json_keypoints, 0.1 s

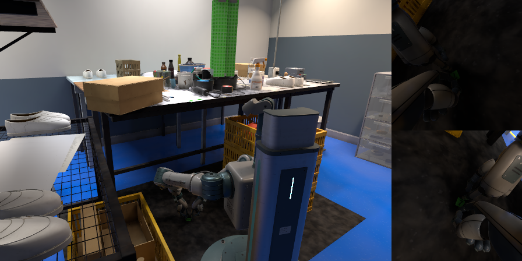R 503 126 34, -10 -39 -92, 41 83 -39, 0, tips 33 78 95, 29 110 116, 6 29 74, -8 26 69, -19 29 64. L 537 277 35, 6 42 -91, -2 91 42, 0, tips 33 -78 94, 28 -105 117, 5 -29 74, -8 -26 69, -19 -28 64. Camera -800 504 1083, 92 -23 -32, -24 -97 1
{"right": {"points": [515.7, 172.3, 143.5, 499.4, 117.7, 37.5, 507.5, 134.2, 29.6], "thumb": [33.0, 77.9, 94.6], "index": [28.9, 109.8, 116.0], "middle": [5.7, 29.2, 74.4], "ring": [-7.9, 26.1, 69.3], "little": [-18.8, 28.6, 64.3]}, "left": {"points": [530.1, 227.1, 143.3, 537.2, 286.4, 38.8, 537.5, 268.3, 30.4], "thumb": [33.0, -78.2, 94.0], "index": [27.9, -105.0, 117.2], "middle": [5.4, -28.8, 74.3], "ring": [-8.0, -25.9, 68.6], "little": [-18.9, -28.5, 64.0]}}

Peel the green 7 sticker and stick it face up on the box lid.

{"right": {"points": [515.5, 172.6, 142.0, 499.0, 117.4, 36.3, 507.1, 133.8, 28.3], "thumb": [33.2, 78.1, 94.8], "index": [29.2, 110.3, 115.4], "middle": [5.5, 28.8, 74.9], "ring": [-8.1, 26.0, 69.7], "little": [-18.1, 28.6, 64.6]}, "left": {"points": [529.7, 225.0, 142.7, 536.6, 284.0, 38.0, 536.9, 265.8, 29.6], "thumb": [32.9, -78.1, 94.0], "index": [30.8, -117.3, 111.7], "middle": [5.7, -29.0, 74.5], "ring": [-8.6, -25.8, 68.7], "little": [-17.7, -28.6, 64.2]}}
